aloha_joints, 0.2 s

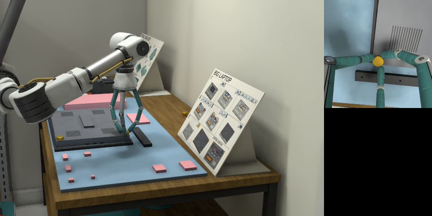R joints 140 76 -93 97 -81 112 136, 546 -418 60, 0 0 -100, 40 92 0, 22, tips 0 -16 198, 17 4 199, -12 14 199. Torso joints 86. Base. Camera 228 -1886 553, 28 92 -27, 96 -29 1
[2.445, 1.327, -1.625, 1.687, -1.416, 1.948, 2.368, 0.12, 0.000, -0.016, 0.198, 0.017, 0.004, 0.199, -0.012, 0.014, 0.199, 0.086, 0.000, 0.000, 0.000]

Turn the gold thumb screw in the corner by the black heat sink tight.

[2.413, 1.329, -1.590, 1.689, -1.423, 1.953, 1.880, 0.12, 0.000, -0.015, 0.198, 0.017, 0.003, 0.199, -0.011, 0.013, 0.198, 0.086, 0.000, 0.000, 0.000]
